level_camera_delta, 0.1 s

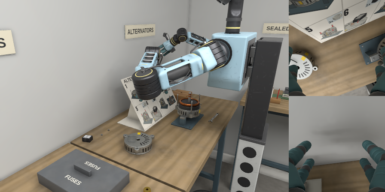R 107 234 1547, -62 61 49, 63 0 78, 87, tips 19 -52 131, 19 52 131, -19 52 131, -19 -52 131. L 39 375 1047, 0 99 11, 84 -6 54, 112, tips 19 79 123, 19 -79 123, -19 -79 123, -19 79 122. Base. Camera 565, 0 34 94, 100 0 0

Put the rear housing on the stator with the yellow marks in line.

R500500500500500500499t500500500i500501500m500500500r500499500 L469523439496448496500t500500500i500501500m500500501r500500500 B500500500
